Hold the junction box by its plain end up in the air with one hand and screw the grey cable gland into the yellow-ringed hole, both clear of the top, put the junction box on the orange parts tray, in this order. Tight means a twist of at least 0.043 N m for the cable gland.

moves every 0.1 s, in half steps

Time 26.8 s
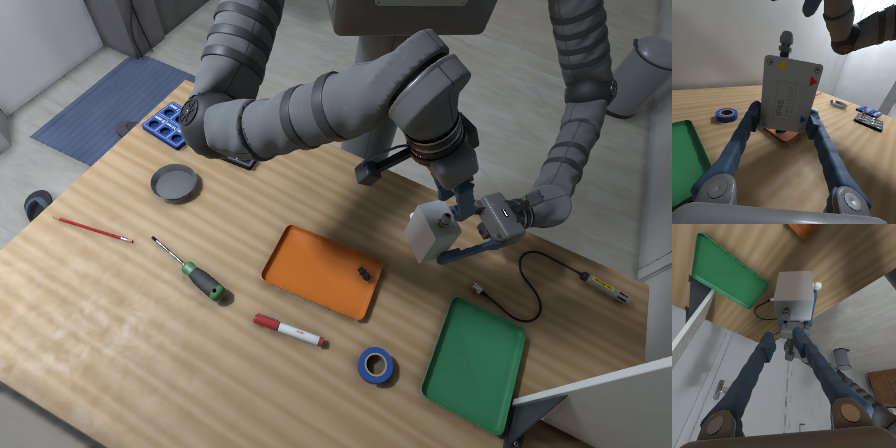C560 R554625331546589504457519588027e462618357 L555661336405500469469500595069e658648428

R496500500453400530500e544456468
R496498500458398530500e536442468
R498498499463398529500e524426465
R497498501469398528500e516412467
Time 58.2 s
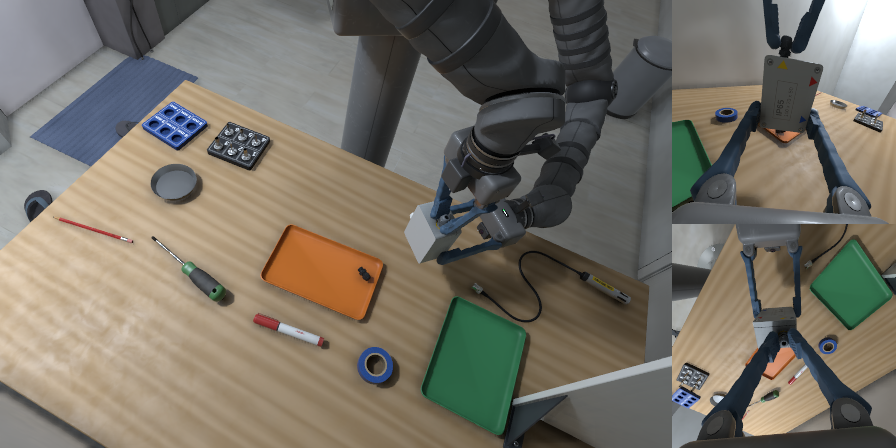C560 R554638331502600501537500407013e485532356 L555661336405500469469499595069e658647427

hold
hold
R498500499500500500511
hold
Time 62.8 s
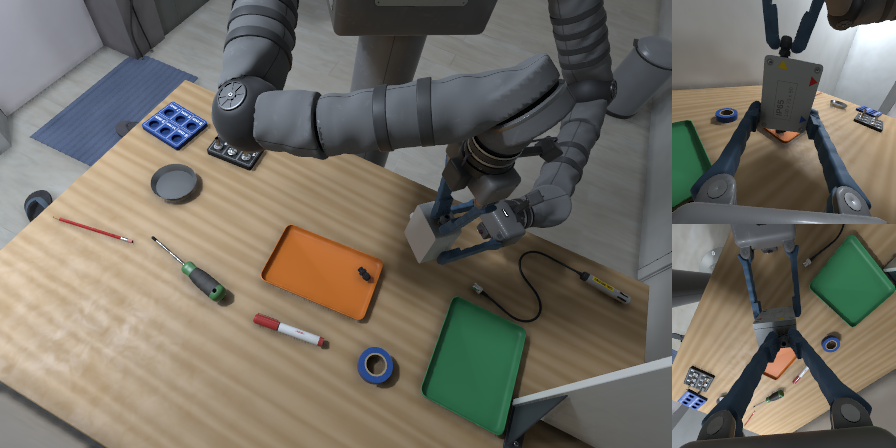C560 R553638331501600501535501406014e477602348 L555661336405500469469500595069e658648428

R500500500500528500500
R500500500500574500496
R498500499501616503505
R500500500501636503500e482448491
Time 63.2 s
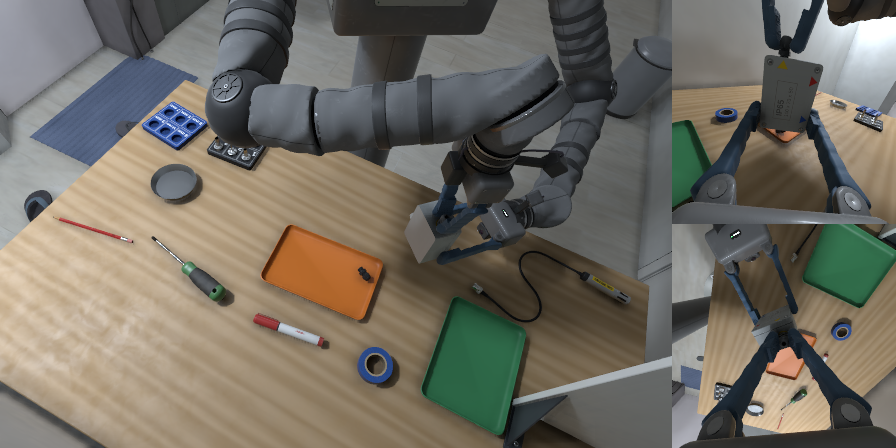C560 R553638331501600501498501400014e475598347 L555661336405500469469500595069e658648428

R500500500501642503500e484448492
R500500500502644501500e485448493
R500500500502644501500e487444494
R500500500502642501500e489442495
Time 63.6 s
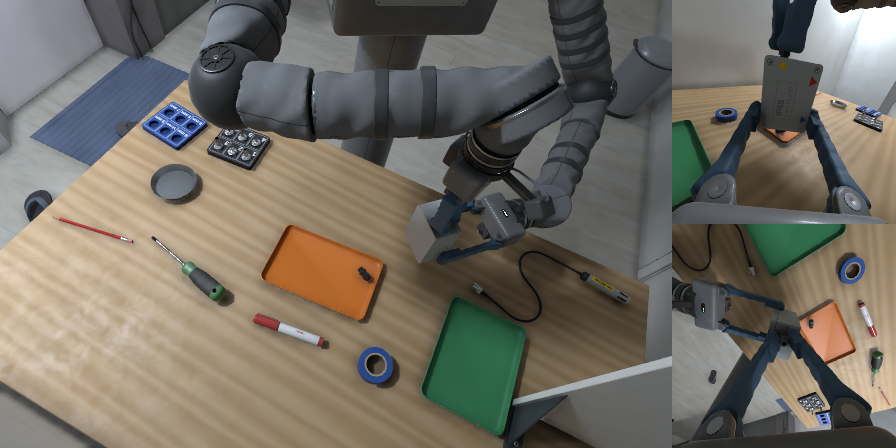C560 R554638331501600501421502439014e472588346 L555661336405500469469500595069e658648428

R499500502501642503500e490442496
R499500502502642504500e494442499
R499500502503644502500e496444500
R500500500503644502500
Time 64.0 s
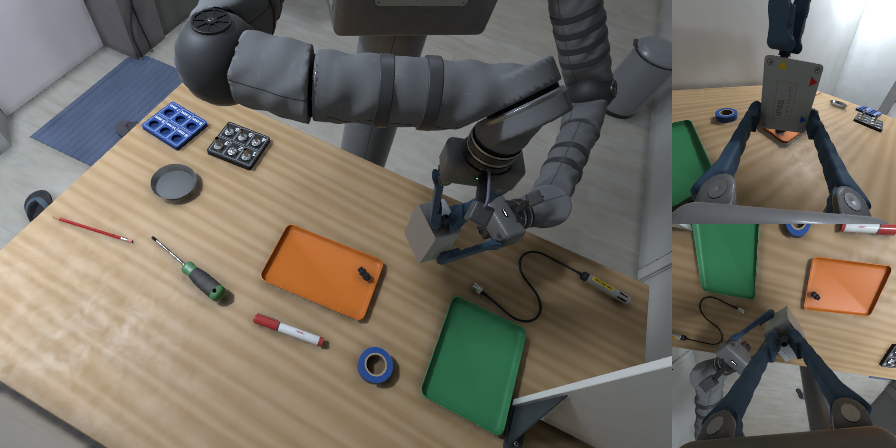C560 R553638331501600500401501512014e471578345 L555661336405500469469500595069e658648428

R498500499501644503500
R500500500501642503500
R500500500501642503500
R500500500503642502500
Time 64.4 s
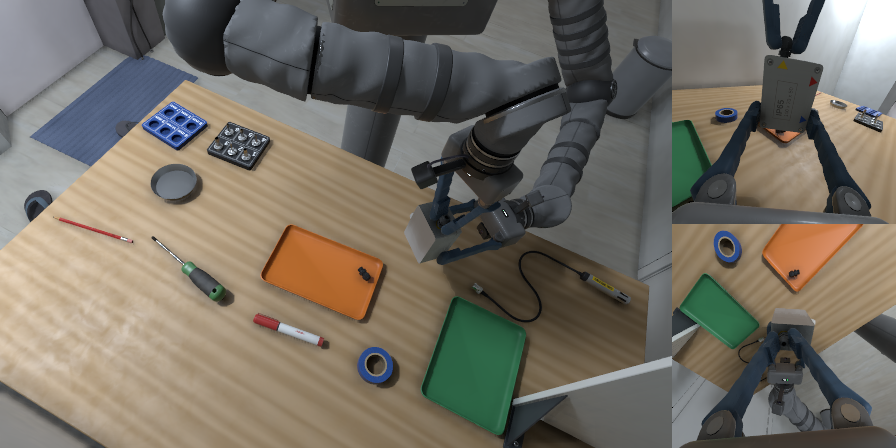C560 R553638331502600500458500591013e471567346 L555661336405500469469500595069e658648428

R500500500503644502500
R500500500503644502500
R500500500501644503500
R498500499501642503500
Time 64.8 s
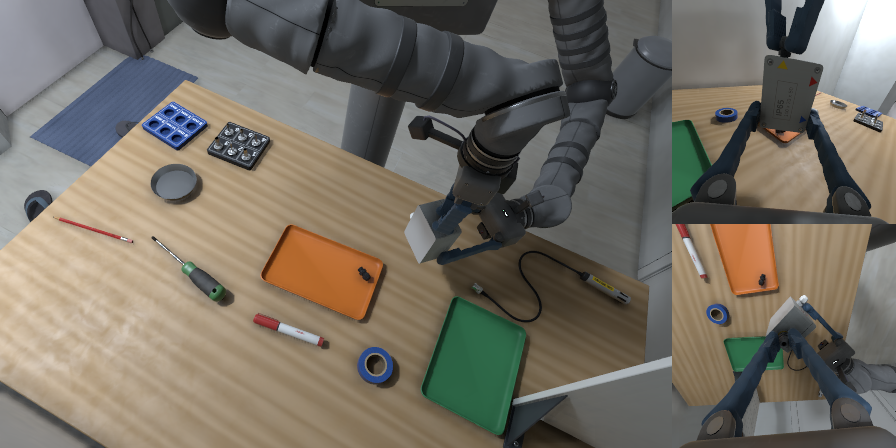C560 R554638331502600501534499594014e473557348 L555661336405500469469500595069e658648428

R498500499501642503500
R497500501503644502500
R500500500502644501500
R500500500501644503500
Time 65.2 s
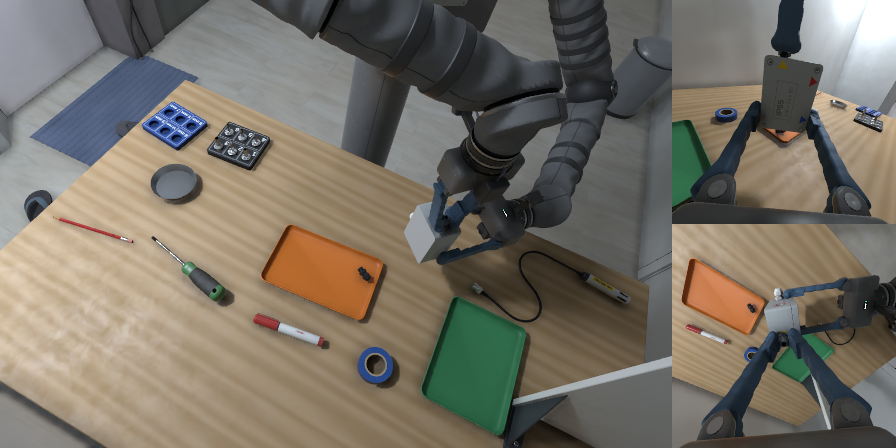C560 R553638331502600501598498521014e476546350 L555661336405500469469500595069e658647427

R500500500501642503500
R498500499502642504500e521462516
R498500499502642501500e523464517
R498500499502644501500
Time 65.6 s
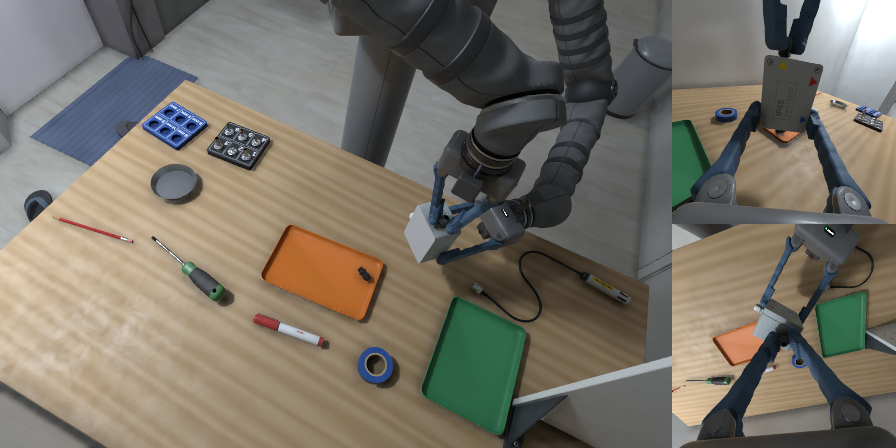C560 R553638331502600501577499437014e481538353 L555661336405500469469499595069e658647427

R500500500501616503500
R500500500501570503500
R498500499
hold
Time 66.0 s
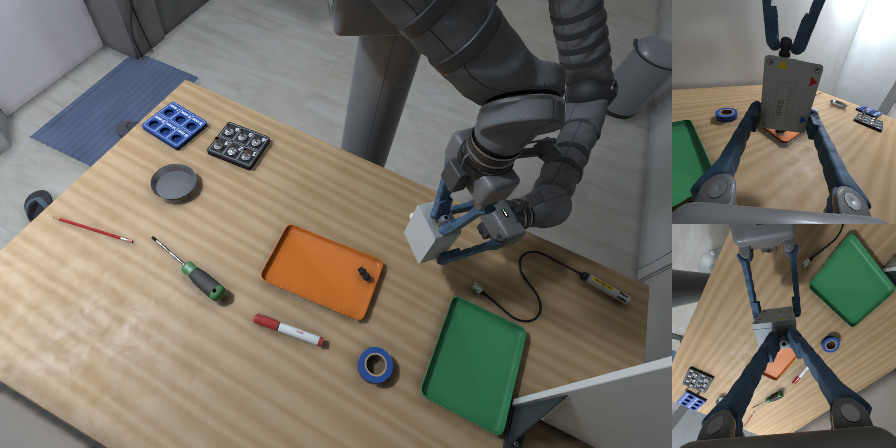C560 R554638331501600501535500406013e485532356 L555661336405500469469499595069e658647427

hold
hold
R500500500500498500511
hold
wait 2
